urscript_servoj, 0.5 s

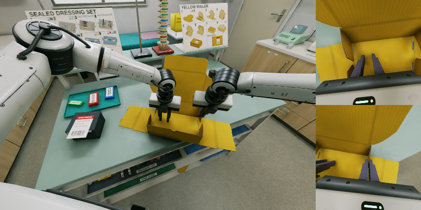R joints 99 28 -110 98 -103 68 -106, 542 -113 67, 34 -1 -94, 0 -100 1, 4. L joints 102 13 -122 85 -82 59 -112, 517 63 16, 14 0 -99, 0 -100 0, 28. Torso joints 326. Base. Camera 145 16 497, 69 15 -71, 21 -98 0
servoj([1.7330, 0.4896, -1.9130, 1.7089, -1.8045, 1.1831, -1.8501]) # right
rq_move(248) # right
servoj([1.7807, 0.2345, -2.1338, 1.4819, -1.4287, 1.0382, -1.9526]) # left
rq_move(200) # left
set_torso([0.326])
set_base([0.000, 0.000, 0.0000])

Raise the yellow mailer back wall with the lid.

servoj([1.6534, 0.4935, -1.9655, 1.7660, -1.9289, 1.1209, -1.7553]) # right
rq_move(246) # right
servoj([1.7496, 0.2277, -2.1530, 1.4605, -1.4497, 1.0122, -1.9461]) # left
rq_move(199) # left
set_torso([0.324])
set_base([0.000, 0.000, -0.0002])
